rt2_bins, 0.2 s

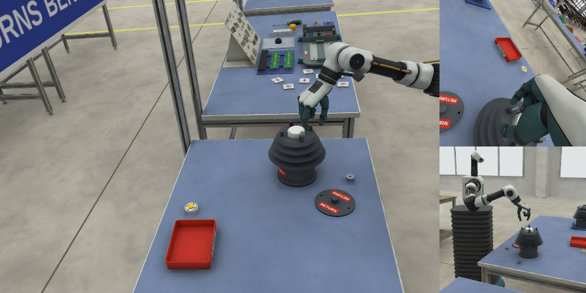R 476 -551 244, 0 1 -100, 97 25 0, 21, tips 15 21 125, 16 73 125, 6 43 74, -10 40 66, -21 39 60. Base. Camera 881 477 923, -8 -83 -56, -98 17 -12

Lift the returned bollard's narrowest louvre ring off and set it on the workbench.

0 135 102 140 128 128 113 199 128 128 128 128 128 128 128 128 128 128 128 128 128 128 128 128 128 128
